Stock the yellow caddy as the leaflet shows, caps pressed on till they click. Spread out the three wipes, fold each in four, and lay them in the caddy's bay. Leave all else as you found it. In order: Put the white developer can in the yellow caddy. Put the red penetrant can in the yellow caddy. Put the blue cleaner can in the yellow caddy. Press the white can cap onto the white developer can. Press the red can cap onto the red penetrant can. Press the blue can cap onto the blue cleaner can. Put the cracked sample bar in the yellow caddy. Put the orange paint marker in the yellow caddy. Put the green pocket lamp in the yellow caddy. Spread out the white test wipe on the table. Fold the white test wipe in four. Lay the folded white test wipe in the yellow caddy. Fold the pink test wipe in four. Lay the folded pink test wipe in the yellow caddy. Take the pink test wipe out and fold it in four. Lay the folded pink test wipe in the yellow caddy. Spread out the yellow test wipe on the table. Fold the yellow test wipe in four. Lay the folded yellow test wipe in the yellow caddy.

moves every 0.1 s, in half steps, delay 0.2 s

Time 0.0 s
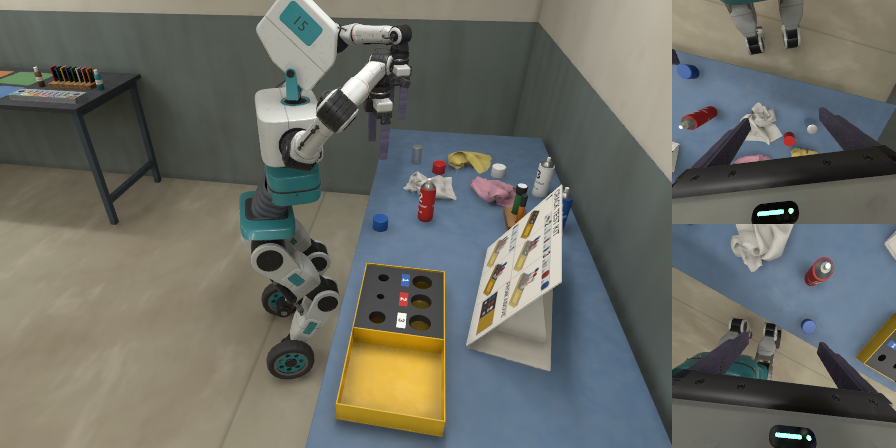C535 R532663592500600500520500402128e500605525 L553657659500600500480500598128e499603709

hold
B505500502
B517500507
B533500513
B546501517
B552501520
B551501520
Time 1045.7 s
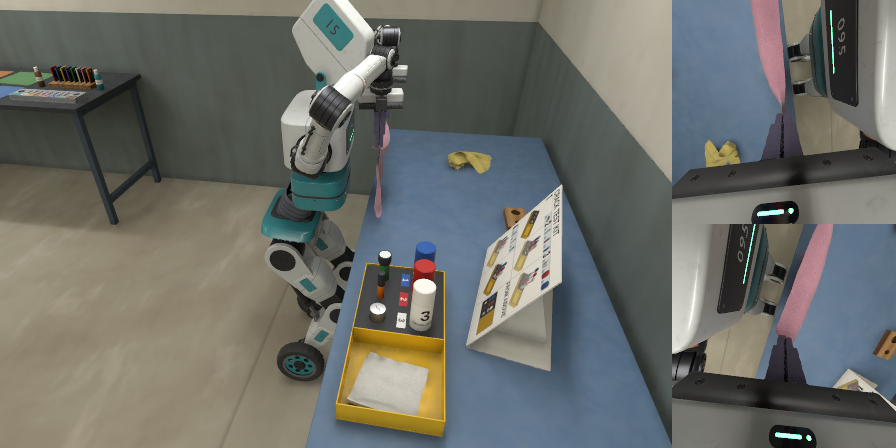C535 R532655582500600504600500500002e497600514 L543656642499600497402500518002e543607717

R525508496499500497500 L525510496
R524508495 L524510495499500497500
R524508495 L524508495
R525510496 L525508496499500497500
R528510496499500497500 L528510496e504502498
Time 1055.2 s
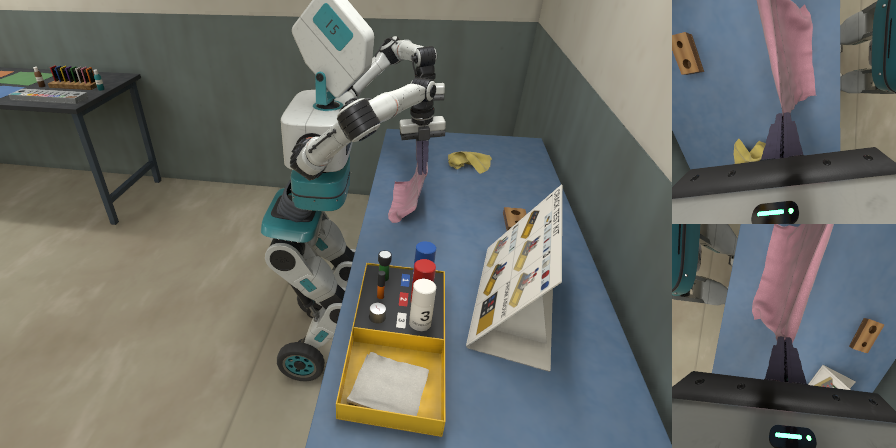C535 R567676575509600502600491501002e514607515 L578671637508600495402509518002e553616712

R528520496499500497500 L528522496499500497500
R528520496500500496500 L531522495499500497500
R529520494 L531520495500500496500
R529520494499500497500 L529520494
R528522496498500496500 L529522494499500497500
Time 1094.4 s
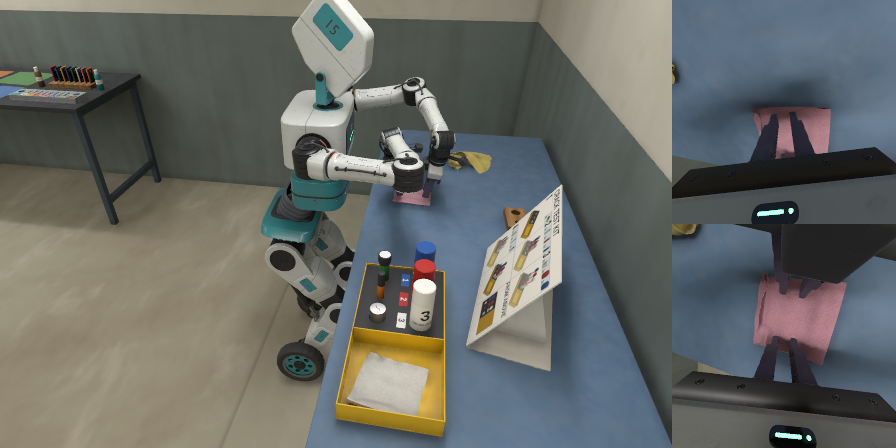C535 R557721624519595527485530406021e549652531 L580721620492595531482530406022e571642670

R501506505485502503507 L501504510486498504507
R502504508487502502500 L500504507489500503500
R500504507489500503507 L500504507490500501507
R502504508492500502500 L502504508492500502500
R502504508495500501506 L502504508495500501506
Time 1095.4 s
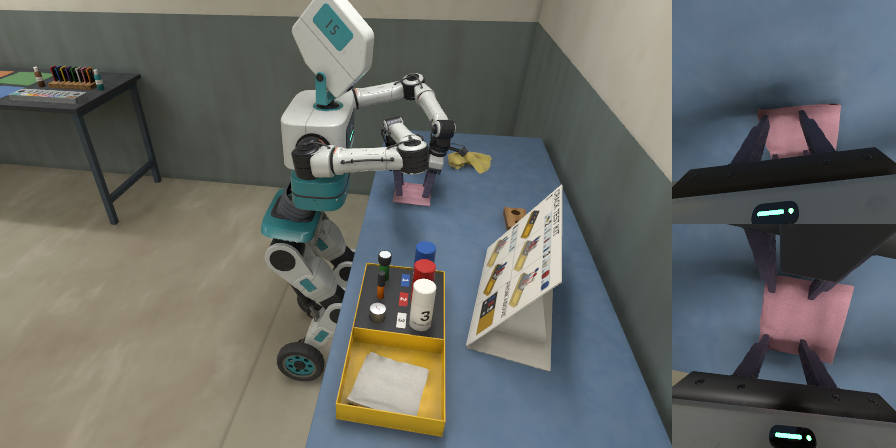C535 R558722628515598508484511402055e554648548 L581722624488598513482511402055e572643687

R500502507497500501507 L502502508497500501507
R502502508 L501502510
R502502508498500499507 L502502508500500500507
R502502508 L502502508500498500500
R502502508499502502500 L502502508
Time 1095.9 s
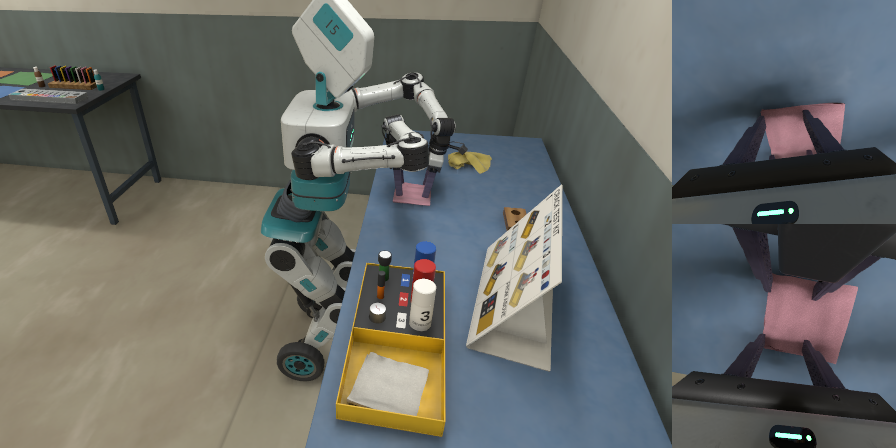C535 R558722630515599506484508402076e554647552 L582722626488599511482508402076e571643691

R502502508 L501502510499500502500
R502500508500500500500 L501502510
R501492505 L501494505500500500500
R501484503 L501482503
R500470500 L500470500
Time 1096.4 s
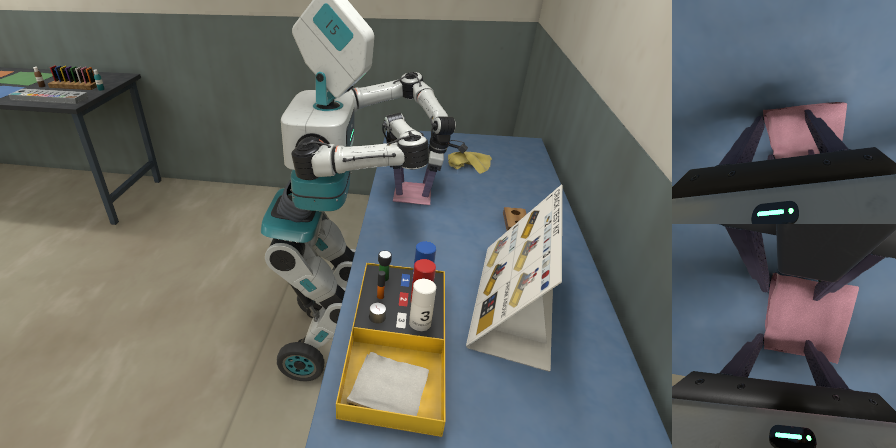C535 R559721632514599504483507402076e554647554 L582721628487599509482507402076e571643693

R500460500 L500460500
R500456500 L500456500500500500500
R500456500 L501456498
R500470500 L500470500
hold
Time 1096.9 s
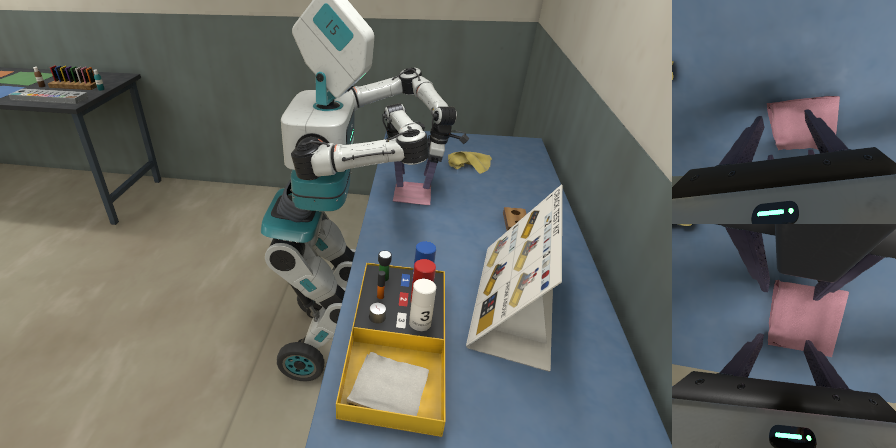C535 R558711632515599505483507402076e554642554 L582711628488599509482507402076e570639694

hold
hold
R498506487497500501480 L496504486497500501480
R496510472496500500500 L494510471496500502500
R495514458495500501500e496496472 L490516457496500502500e504504473
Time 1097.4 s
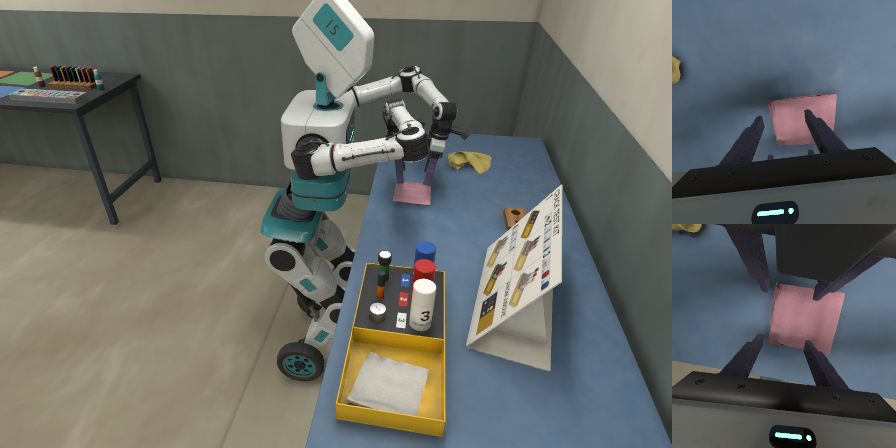C535 R558710631515599504483506402076e553641553 L582710627487599508482506402076e570638693

R493518449495500501500 L488518449494500503500
R491520448493500500500 L488520449494498503500
R492520454493500500500 L491520456495498501500
R495522469 L495520469496500500500
R498522483 L497522482
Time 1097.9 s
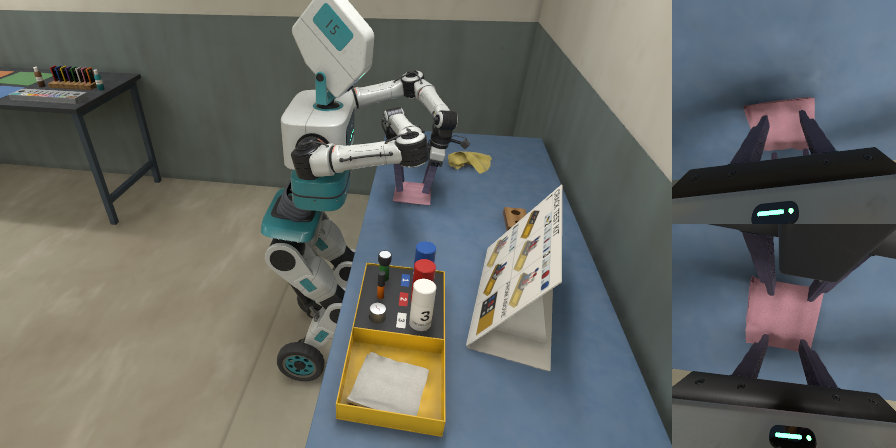C535 R557715618514599499483501401056e552641545 L579715615484599504483501401056e571641685

R500522493499500502500 L498524492
R499520497 L499522497
R498516499 L500516500
R500510500 L500510500
R500510500 L500510500
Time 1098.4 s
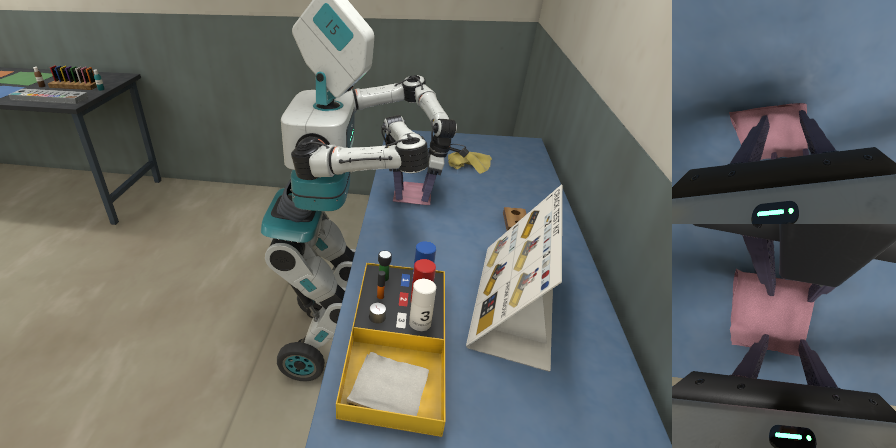C535 R556720616514599498483500401056e552644543 L578720612485599503483500401056e572644683

R500512500 L500512500
R500512500 L500512500
R500510500 L500510500
L501510503
L501510503
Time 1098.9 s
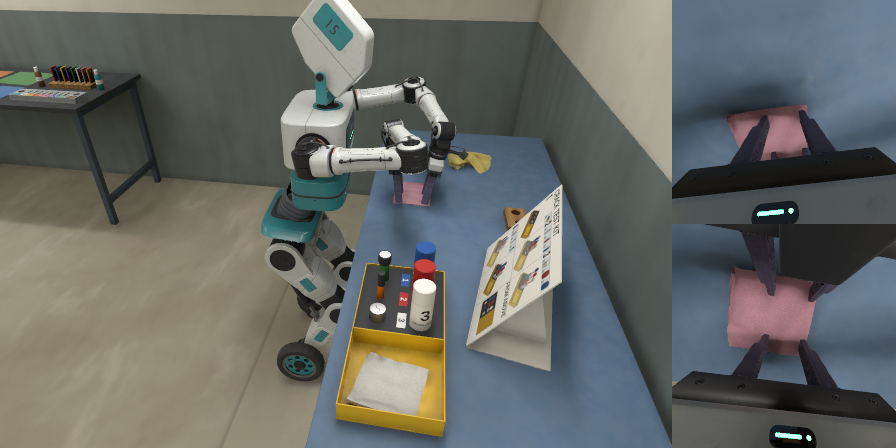C535 R556723616514599498483500401056e552646543 L578722612485599502483500401056e572645683

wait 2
R500506500500500500490 L499510502502500501490
R500506500499500502490 L499510502502500501490
R501504498499500502490 L501508503502500501490
L501508503504500500495
R500506500498500499490
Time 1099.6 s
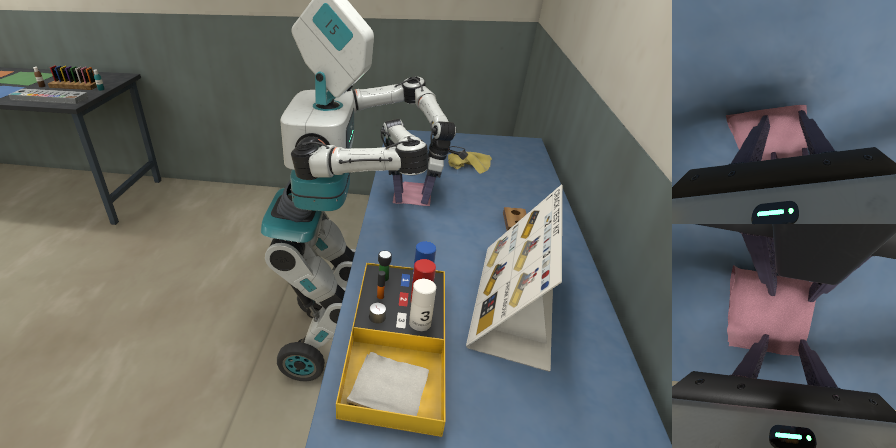C535 R556723616514599498483500401056e552646543 L578722611485599501483499402046e572645683

R498506499498500499495
L501510505502500501500
hold
R499506497499502502490 L500508504502500501490
R499506497499502502490 L500508504504500500490
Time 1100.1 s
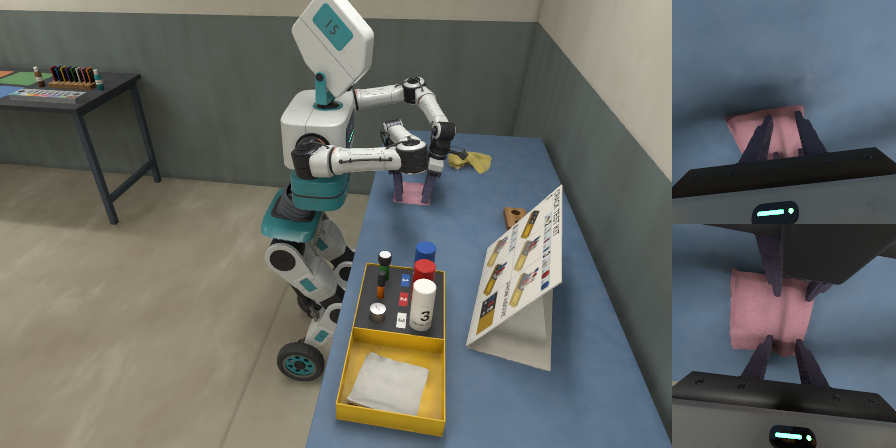C535 R556723616514599498483501401042e552646543 L578722612485599501482499402042e572645683

R499506497499500502495 L502510504504500500495
hold
hold
hold
hold
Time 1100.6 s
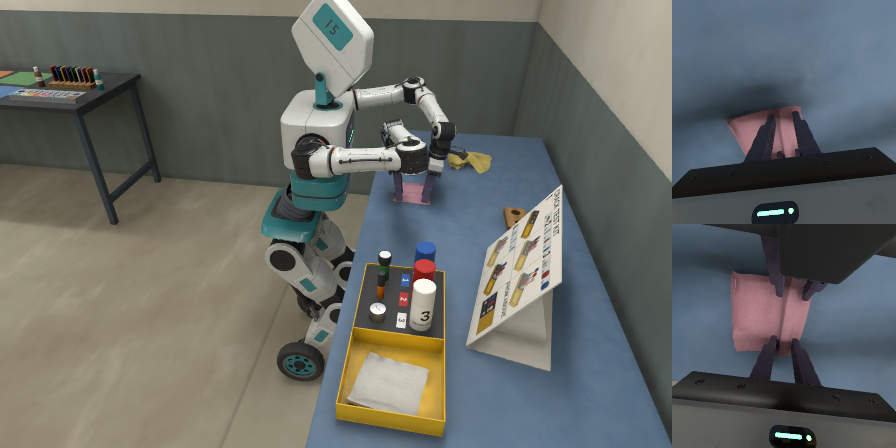C535 R556723616514599498483501401028e552646543 L578722611485599502482499402029e572645683

hold
R501506498499500502490 L500510504502500501490
R501506498499500502490 L500510504502500501490
R499504497497500501490 L501510505503498499495
R499504497498500499490
hold
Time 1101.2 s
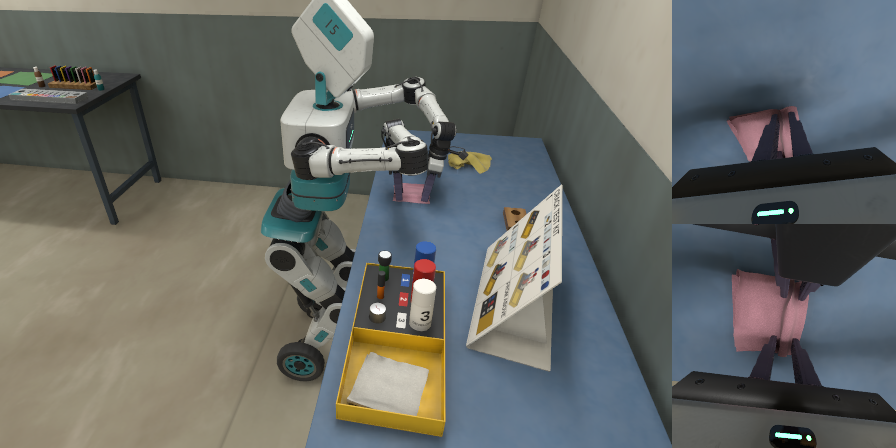C535 R556723616514599498483501401025e552646543 L578722611484599501482499402018e572645683

hold
R500506500499500502495
hold
hold
R501506498500500500493 L501510503502500501493
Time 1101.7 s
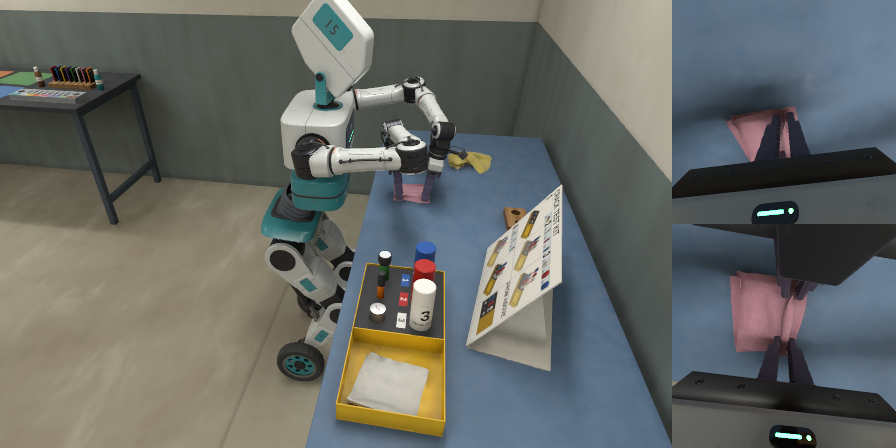C535 R556723616514599498483500401015e552646543 L578722612485599502483499401014e572645683

R501506498500500500493 L501510503502500501493
R499506497499500502494 L502510504503500502493
R498506499499500502494
R500506500499500502494
L500510504
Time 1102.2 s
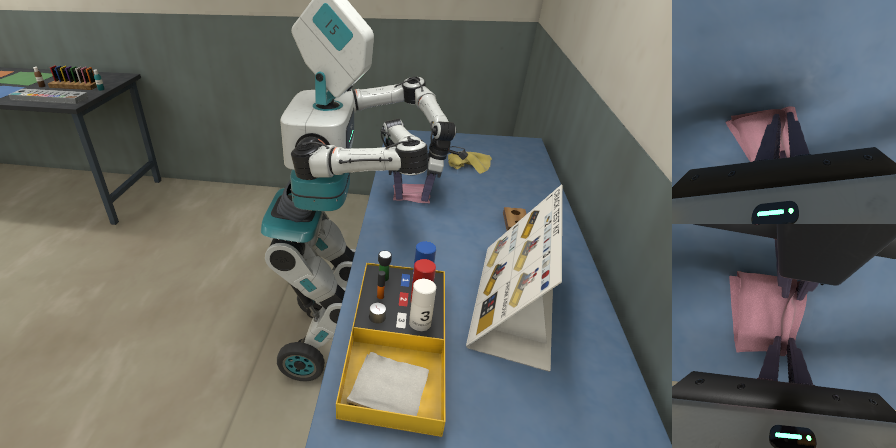C535 R556723616514599498483500401013e552646543 L578722611484599502483499402005e572645683

hold
hold
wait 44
R499504497500500500510 L501510503502500501511
R499504497500500500503
hold
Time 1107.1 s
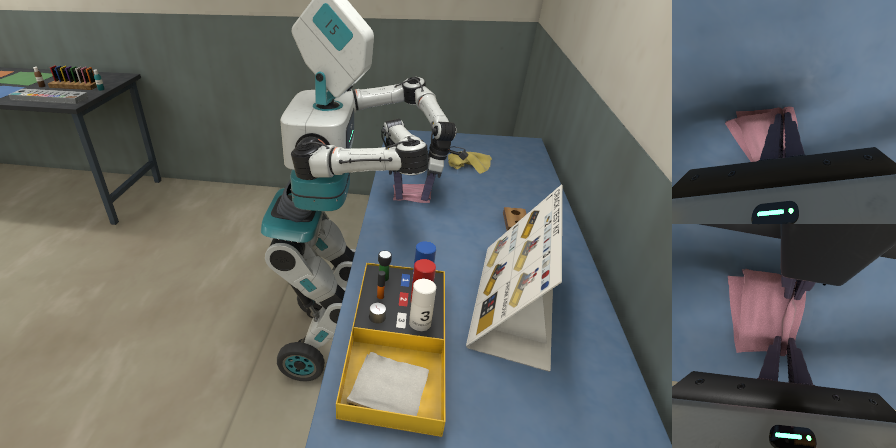C535 R556723616514599498483500401013e552646543 L578722612484599502483499402005e572645683

hold
hold
hold
hold
hold
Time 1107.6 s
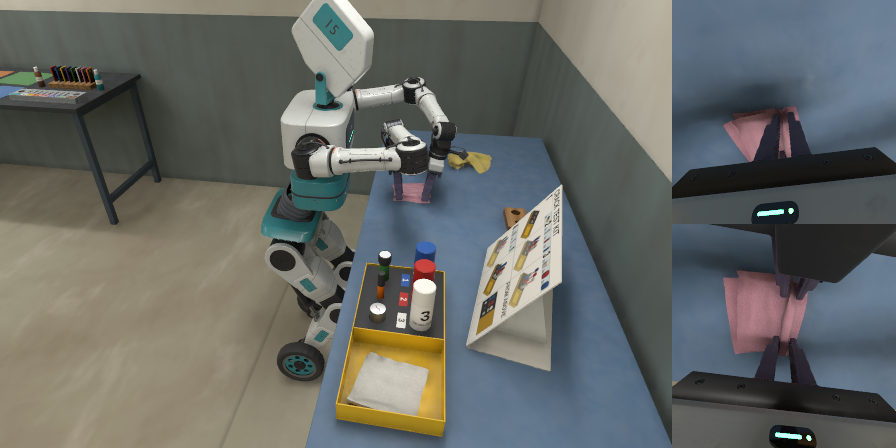C535 R556723616514599498483501401016e552646543 L578722612484599502483500401015e572645683

R500504500499500502508 L501510503500500500509
hold
hold
R501504498 L500508500
hold
hold
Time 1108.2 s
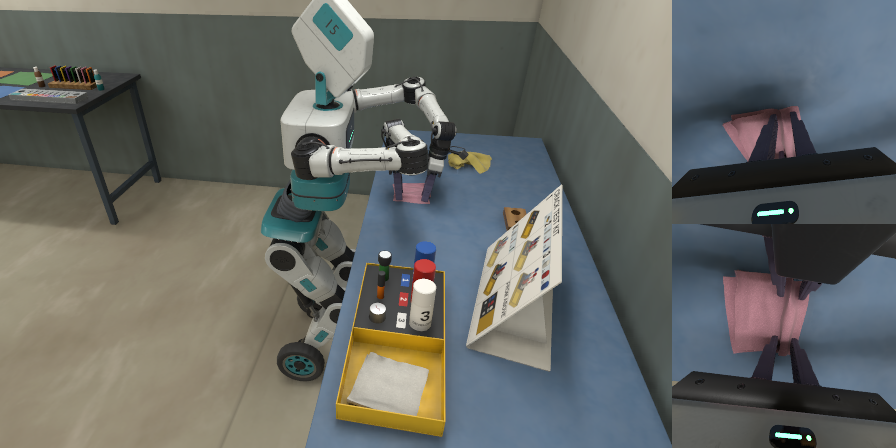C535 R556723616513599498483500401024e552646543 L578722612485599502483499402024e572645683

R501504498498500499508 L500510500502500501508
hold
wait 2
R500506500500500500508 L500508500502500501508
hold
R501504498
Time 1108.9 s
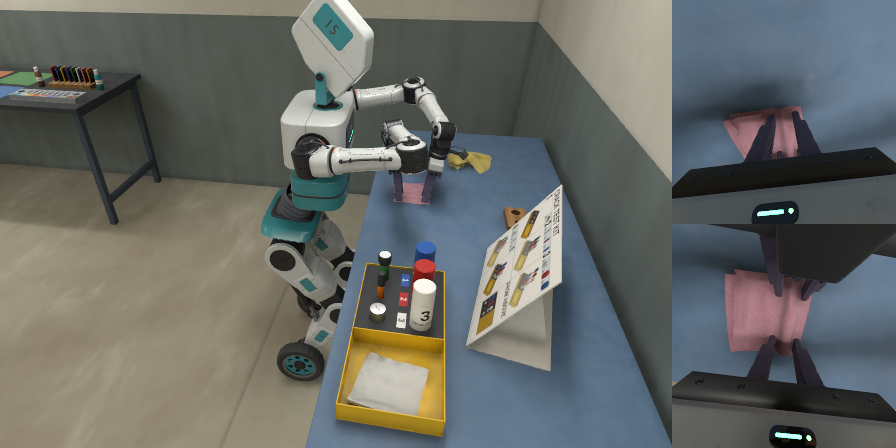C535 R556723616514599498483500401040e552646543 L578722612484599502483499401039e572645683

hold
R500504500499500502508 L499510502503500499509
hold
hold
hold
